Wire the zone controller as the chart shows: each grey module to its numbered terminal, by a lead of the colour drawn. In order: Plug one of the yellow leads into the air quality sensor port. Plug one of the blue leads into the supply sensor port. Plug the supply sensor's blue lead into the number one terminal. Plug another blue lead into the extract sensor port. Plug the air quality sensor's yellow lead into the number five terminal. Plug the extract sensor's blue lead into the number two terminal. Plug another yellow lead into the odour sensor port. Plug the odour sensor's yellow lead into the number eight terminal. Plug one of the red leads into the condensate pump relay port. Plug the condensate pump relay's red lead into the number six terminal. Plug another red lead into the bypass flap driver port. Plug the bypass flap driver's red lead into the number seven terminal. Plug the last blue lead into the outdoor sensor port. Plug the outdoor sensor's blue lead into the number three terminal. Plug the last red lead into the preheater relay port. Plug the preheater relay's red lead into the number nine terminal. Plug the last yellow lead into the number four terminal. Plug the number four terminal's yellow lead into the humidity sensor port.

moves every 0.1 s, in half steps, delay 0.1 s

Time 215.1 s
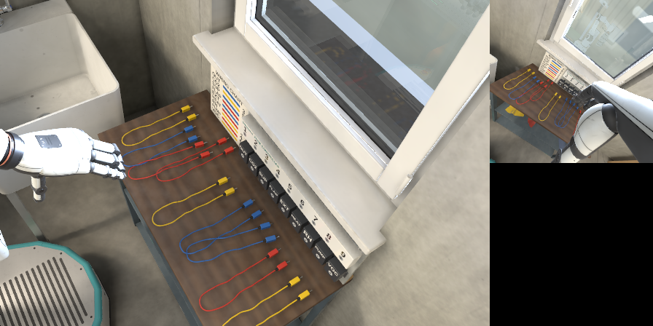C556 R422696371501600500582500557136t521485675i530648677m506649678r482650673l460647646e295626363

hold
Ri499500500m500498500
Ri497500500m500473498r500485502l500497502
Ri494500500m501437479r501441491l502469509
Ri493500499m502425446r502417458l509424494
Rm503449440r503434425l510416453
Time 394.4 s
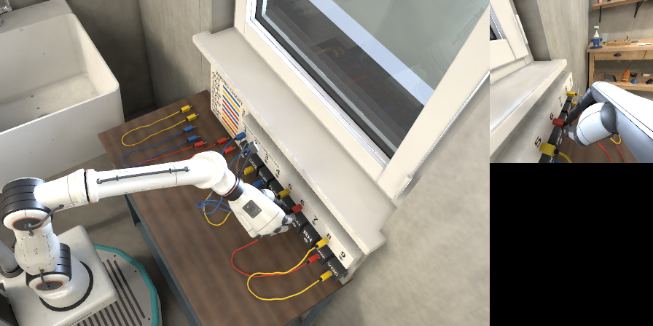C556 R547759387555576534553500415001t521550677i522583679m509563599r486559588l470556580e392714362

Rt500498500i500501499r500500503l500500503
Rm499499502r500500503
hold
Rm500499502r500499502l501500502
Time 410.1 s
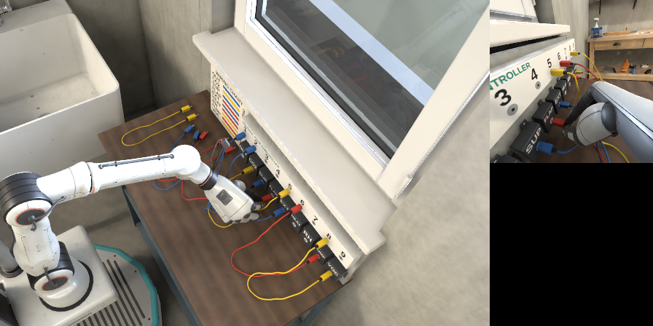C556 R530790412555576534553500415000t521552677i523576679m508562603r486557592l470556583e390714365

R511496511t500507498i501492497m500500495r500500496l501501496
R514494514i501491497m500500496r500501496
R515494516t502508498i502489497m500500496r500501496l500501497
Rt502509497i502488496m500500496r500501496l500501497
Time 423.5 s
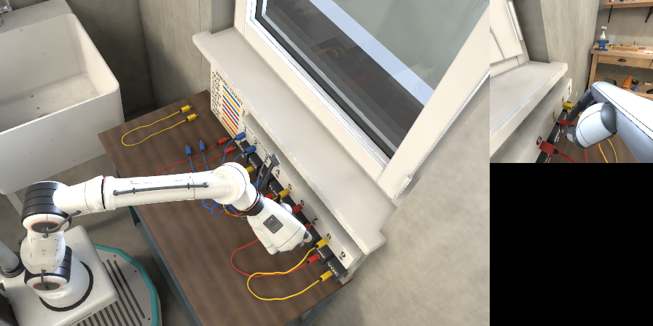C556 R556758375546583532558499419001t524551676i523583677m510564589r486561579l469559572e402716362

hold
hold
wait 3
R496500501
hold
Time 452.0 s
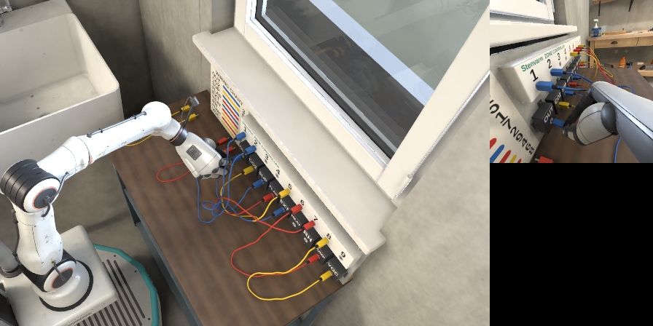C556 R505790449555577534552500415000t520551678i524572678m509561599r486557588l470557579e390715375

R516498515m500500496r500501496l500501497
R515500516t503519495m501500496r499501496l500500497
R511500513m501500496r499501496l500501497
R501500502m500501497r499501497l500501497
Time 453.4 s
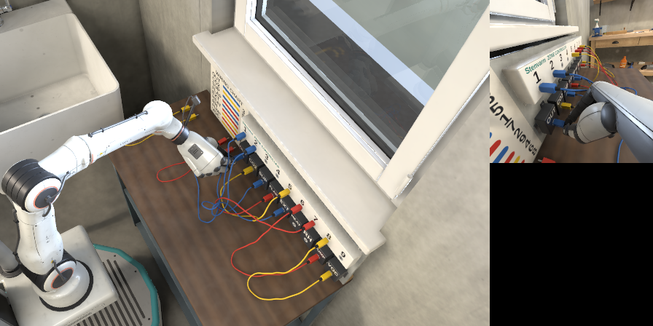C556 R506789450555576535553500415000t521553678i524575679m509564589r486560580l469559572e390715375

Rt502511496i501491497m500499504r500499502l501499502
Rt501501498i499503499m500497510r500499505l501499505
Rt501494499i498511500m500499509r500499508l502496508
Rt501493499i498514500m500499511r500498506l501498509
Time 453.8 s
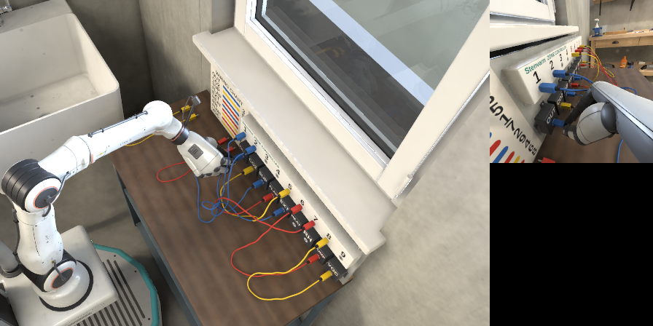C556 R506789450555576535553500415000t521552677i523579679m509562598r486559586l470557578e391715375

Ri499511499m500500508r500499503l500499506
Rt500498500i500503500m500499504r500500503l500500503
Ri500499500m499500501r500500503l500500502
Rr500500503
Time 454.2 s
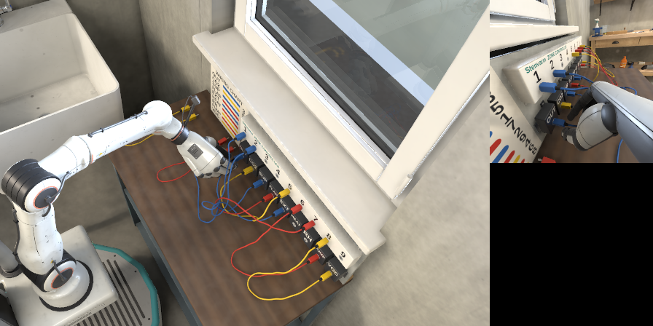C556 R506789450555576535553500415007t522546677i522587678m509562605r486558592l470556585e390715375

Rr500500503
Rr500499502
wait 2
R485478489t500496500i499504500
R473456480t499498500i499502500
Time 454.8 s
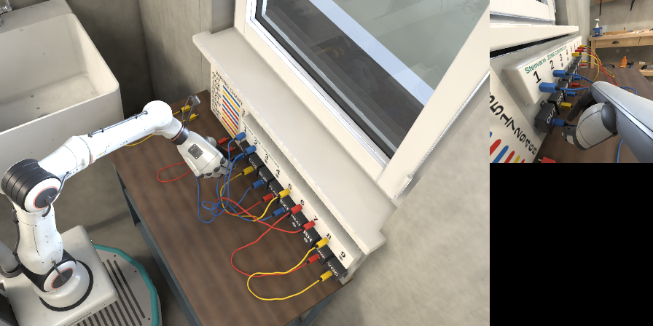C556 R505788450555576535553500415008t522546677i522587678m508562605r486557594l470556585e389715374

R471438481500492500500t500494500i499506500
R477432485498484501500t500499500i500502500
R481416490498476501500t500494500i499507500
R485406495496470501500t500499500i499502500
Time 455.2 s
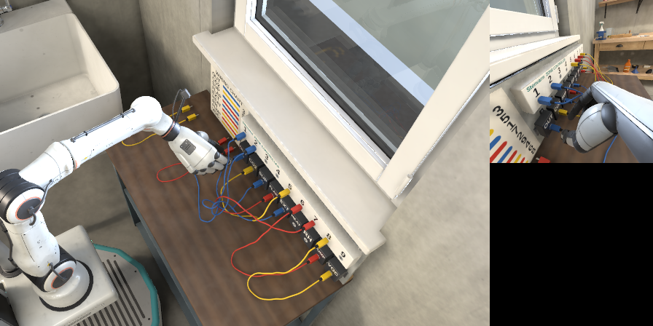C556 R500773447551576540562499422014t521541677i522591678m508562606r486557594l470556585e382713364

R484404497496466501500t500494500i499507500
R478410500498466501500t500499500i499503500
R465426498500466500500t500495500i500507500
R451446499498466501500t500497500i500506500
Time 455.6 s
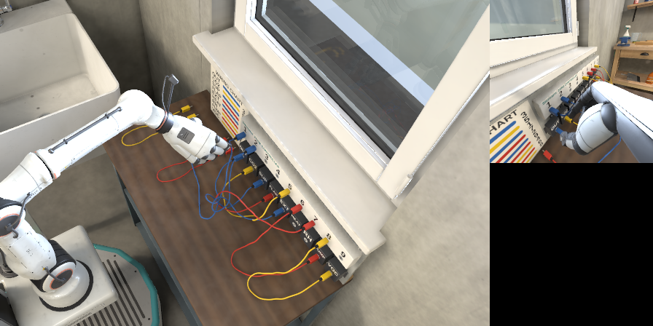C556 R494754447539578549580498440021t521537677i521597678m508562606r486557594l470556585e374713354

R432468500498466501500i500504500
R417488501498464501500i499500500
R413502503499464503500
R420512504499466503500i500498500
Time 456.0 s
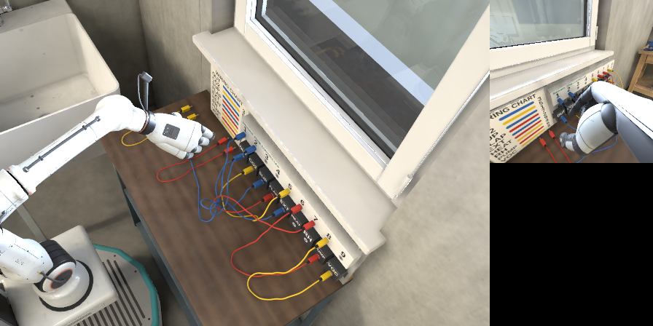C556 R476750449525579556593497463025t521534677i521600678m508562605r486557594l470556585e364715342

R443534507499466503500
R467556508499464503500
R490580512497464503500
R505590513497466503500
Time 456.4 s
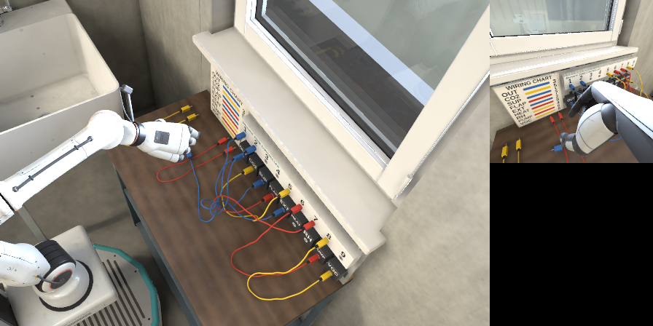C556 R467761451509580559599497489025t521534677i522599678m508562605r486557594l470556585e359717338

R514592514499468503500
R513588512501470502500
R512584510501474502500
R512578508500476500500
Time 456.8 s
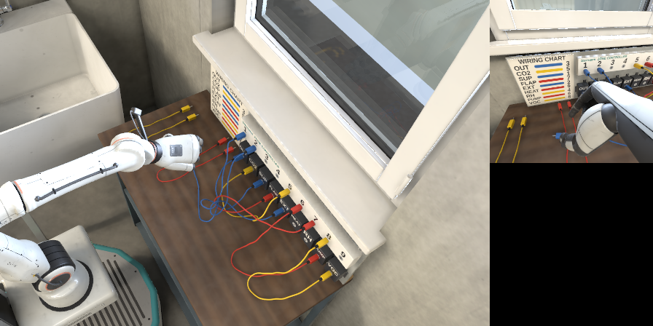C556 R469780455494581558599499512025t521534677i522599678m508562605r486557594l470556585e362715345

R512568508498478501500
R508542504500486500500
R503516501
hold
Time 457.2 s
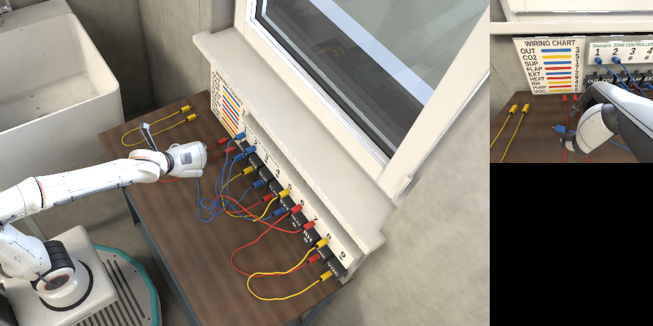C556 R470790456488582556597498524025t521534677i522599678m508562605r486557594l470556585e366713350

R499502498
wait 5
R500500500
hold
R500500500
hold
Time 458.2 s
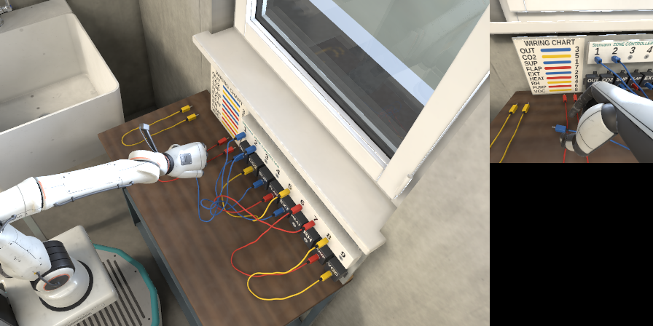C556 R470790456488582556597498523025t521534677i522599678m508562605r486557594l470556585e366713350

hold
R505516507500494500500t501503499i500497499
R508534516500490500500t501508498i501492498m500500498r500500498l500500498
R510540520501488502500t500504500i499495500m500500501r499500500l501500500
R506532517501490502500t500503500i500497500m500500499r500500499l501500499
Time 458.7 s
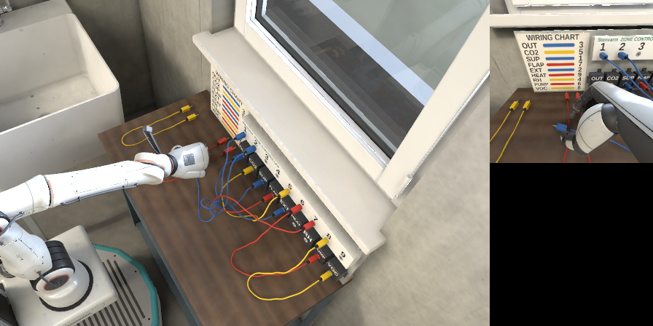C556 R471796459484582555596499529016t522540676i522594677m509561604r486557593l470556584e372713354

R504526509t499497501i499502501m500501501r500500501l500500501
R500522506t500502500i500497500r500500501
R498518505t500503499i500496499r500500501l501500500
R498518505t500501500i499498500m500500501l501500500
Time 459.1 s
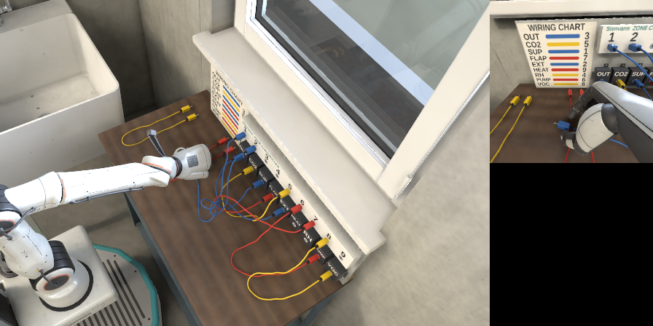C556 R471802461482582555595499531014t522541676i522592677m509562605r486557594l470556585e375712356

R499510503t500502500i500498500
R498510501t500510498i501490498m500500497r500501497l500500497
Rt500518495i502483495m500500495r500500496
Rt500520494i502481494r500500496l501500496
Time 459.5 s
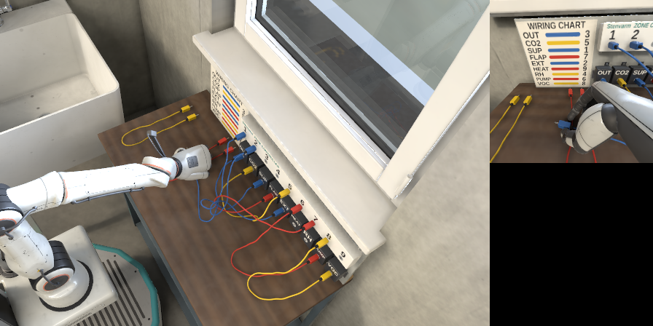C556 R472802462483582555595499531000t524550674i523582675m509562601r486557590l470556582e376712357

Rt499514496m500500495r500500496l501501496
Ri502488496m500500496r500500496
Rt499514496i502487496m500500496r500501496l501501497
Rt499514496m500500496r500501496l500501497
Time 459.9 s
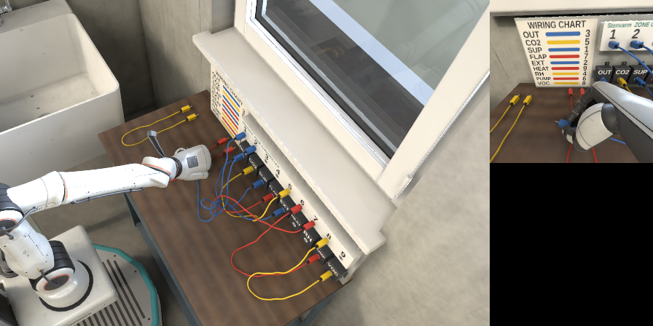C556 R472802462483582555595499531000t524551674i523581676m509562597r486557586l470557578e376712357

Rt499515496i502486496m500500496r499501496l500501497
R497492499500504500500m500500496r499501496l500501497
R500468494500512500500i502485495m500500496l500501497
R503446490500520500500t500517495i503483494m500501497r500502498l500501498
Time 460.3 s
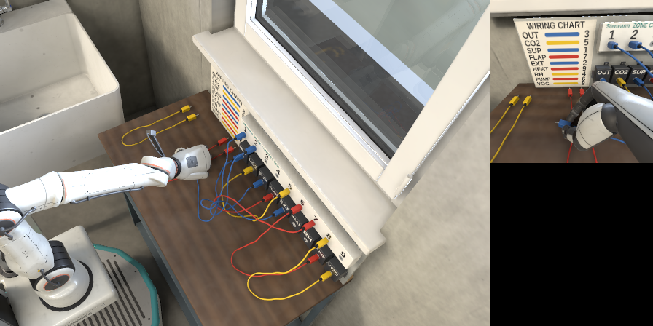C556 R471800461485582556596499527000t523551675i523582677m509562592r486558581l469559574e374713355

R508438488499522498500
R511438489497522499500m500501498r500502499
R515434488498524501500
R520430484500528500500
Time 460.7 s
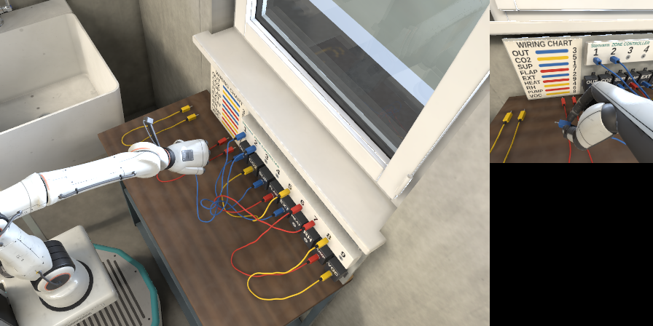C556 R474786459495582558600499510000t523551675i523582677m509564589r486560580l469559573e368713350

R522426483500530500500
R523418483498534501500
R526416484497534499500
R526414484499534498500
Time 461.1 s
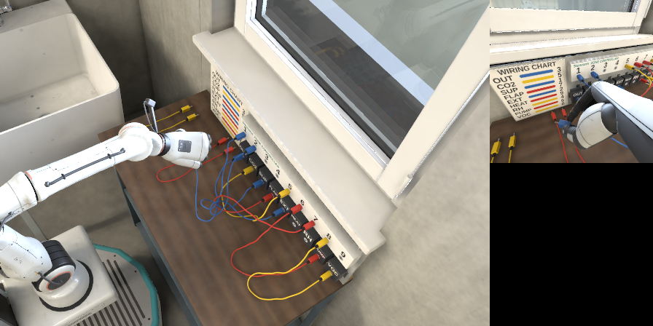C556 R480769455509581557599500486000t523551675i523582677m509564589r486560580l469559573e367714348

R527420481500534500500
R531426475498536501500
R539440468498534501500t502517494r499501499
R548460456499530498500
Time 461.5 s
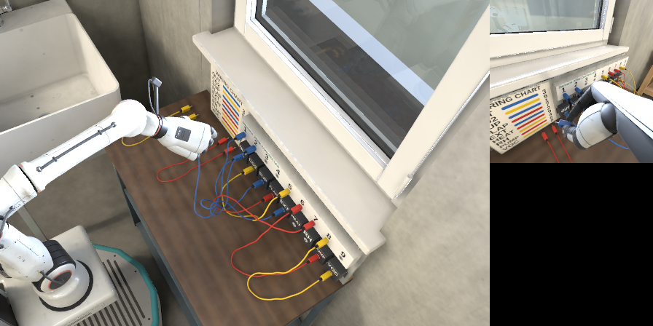C556 R487754450522581553592500461000t523551675i523582677m509564589r486561580l469559573e370713350

R557478447499528498500
R564488437500528500500
R565492435500528500500
R567494434497530499500
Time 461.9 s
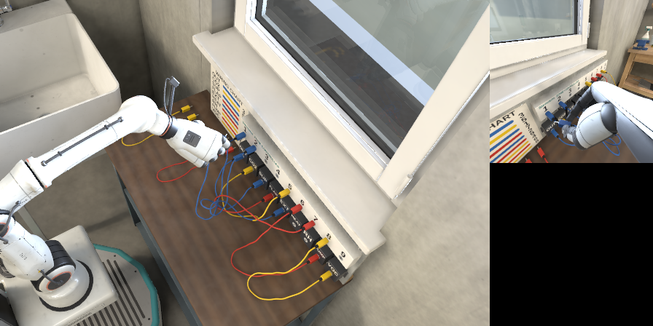C556 R502751435534581547581500441000t524552675i523582677m509564589r485561579l469559573e373713354

R562498438497530499500
R558504444500530500500
R547512455499530498500
R533524468497534499500
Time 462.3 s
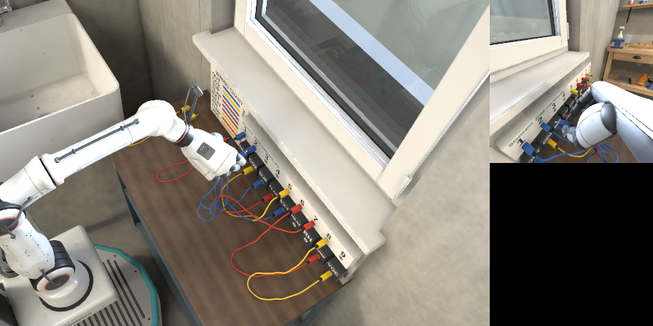C556 R513752424542581540569501427000t524552675i523582677m509564589r485561579l469559573e378712358

R523532483497534499500
R521532494499528498500
R523524504500520500500
R526510514
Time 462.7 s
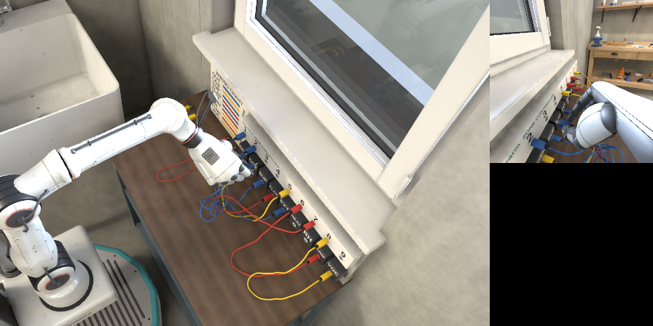C556 R518758422549581531552500415000t524552675i523582677m509564589r485561579l469559573e385713364

R522502513t501515495i502484494
R510500505t502517494i503482493
R502498499499500498500t501514495i502485495
Rt501507498i501492498l500500499
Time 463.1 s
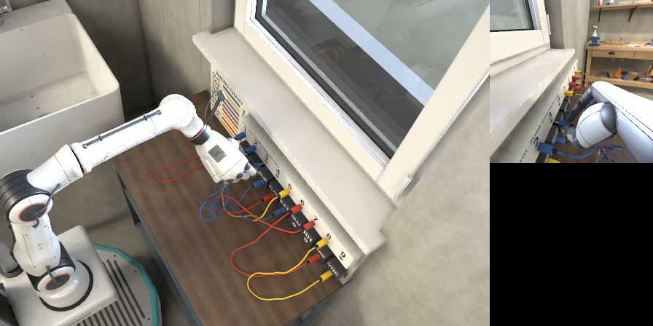C556 R521758424550582530551500414000t524551675i523582677m509564589r485561579l469559573e389714367

Rt501505499i501494499
Ri501494498
Rt500507499i501492498l501500500
hold
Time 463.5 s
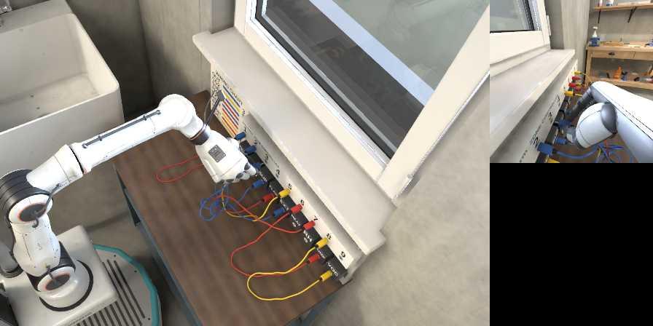C556 R521758424550581530552500414001t524551676i523582677m509564588r485561579l468559572e389714367

hold
R503496501t500508497i501491497
R506494504499500503500
R506496504
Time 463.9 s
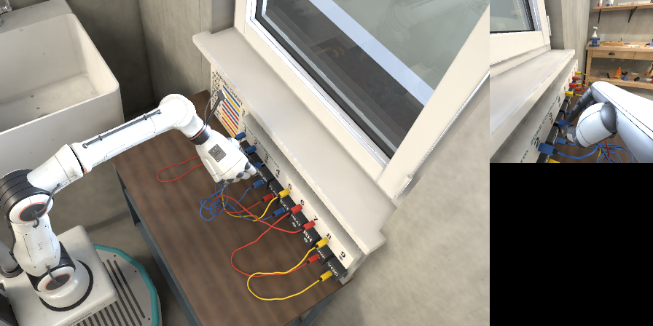C556 R522758425549582529552500414001t524551676i523582677m509564588r485561579l469559572e390714368

hold
hold
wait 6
R499498496
hold
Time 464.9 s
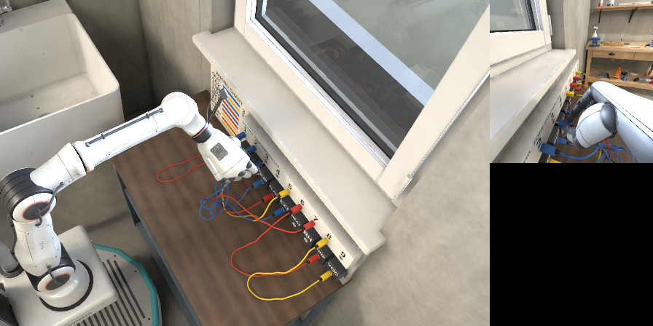C556 R522758425549582529552500414001t524550676i523582677m509564588r485561579l469559572e390714368

hold
hold
R501498502
R503498503
R505498502
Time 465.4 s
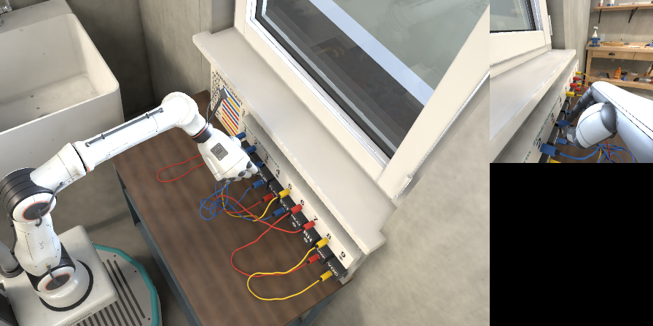C556 R523758425549582529552500414001t524550676i523582677m509564588r485561579l469559572e391714368

R505498502
hold
R503498501
R503498503
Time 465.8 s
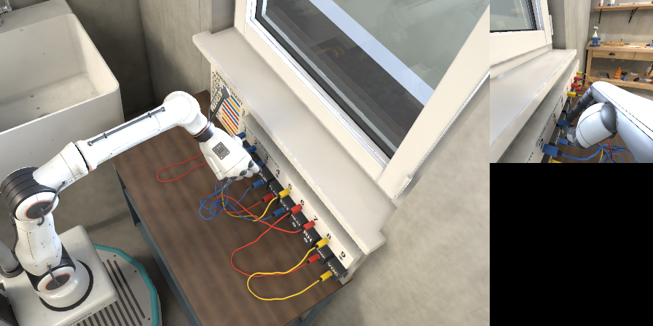C556 R524758426549582529551500414001t524551676i523582677m509564588r485561579l469559572e391714369

R505498502
R505500502t502511498i502489497
R505500502t502513497i502487496
Rt502515496i502484495
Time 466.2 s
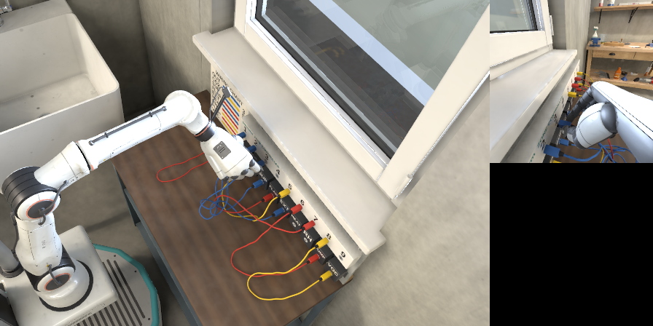C556 R525758426549582529551500414000t523551676i522582678m509564588r485561579l469559572e392714370

Rt502517494i503482493
Rt503519493i504480492
Rt503520493i504479492
hold
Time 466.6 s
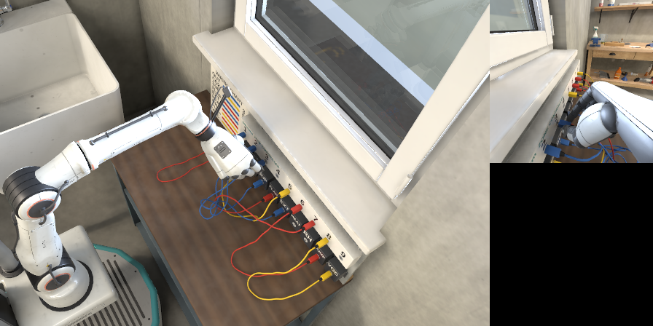C556 R525758426549582529551500414000t524552676i523582677m509564588r485561579l469559572e392715370

hold
R500500500t502517495i502483494
R499500498t501512496i501488496
Rt501504499i501496499
Rt500499500i501500500l500500501
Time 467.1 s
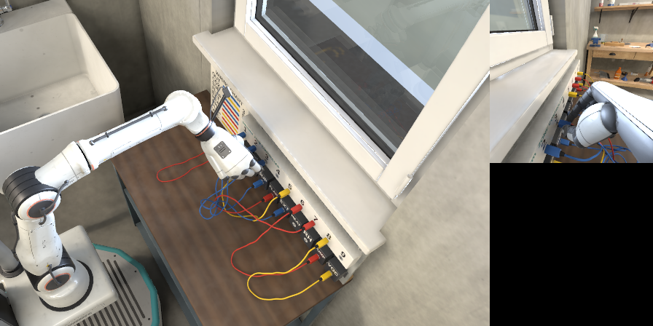C556 R525758426549582529552500414000t524551676i523582678m509564588r485561579l469559572e392714370

Rt500499500i500501500l500500501
Rt500499500i500501500l501500500
Rt500498500i500502500l501500500
Rt500497500i500503500
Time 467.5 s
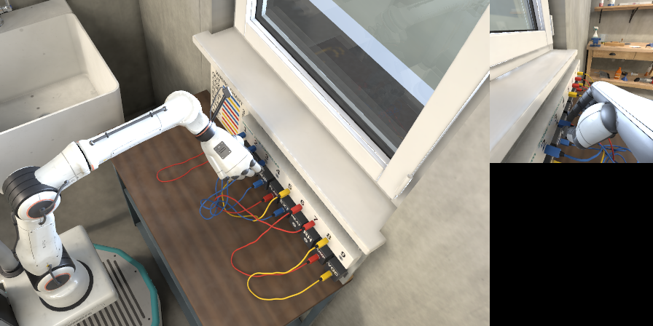C556 R525758426549582529552500414004t523549676i523584678m509564588r485561579l468559572e392714370

R497498499
Rt499498500m500500503r500500504l500500503
Rt499498500i499501500m500498510r501496508l501497507
R497500497501500497500t499498500i499501500m500499507r500498505l502495506
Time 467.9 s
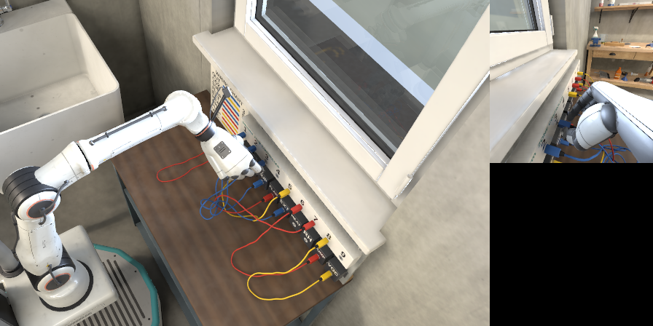C556 R524758426549582529552500414008t523546676i523587678m509563591r485561582l468559574e392714369

R485508489507498491500i499501500m500499509r500498508l501498506
R474514482511496485500t499499500m499500507r500499507l500501504
R479508484508496488500m499500507r500499506l500501504
R492502495
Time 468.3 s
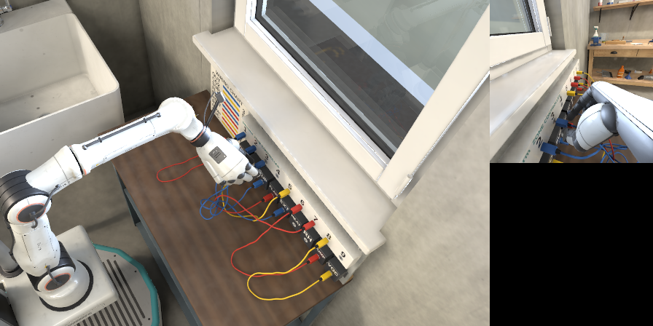C556 R521760424554577534553500415009t522545676i522589678m509562602r486557592l469556582e385713364

Rm500500502
Rt500502500i500497500l501499501
Rt500504500i500495500m500500501l501499501
Ri500495500
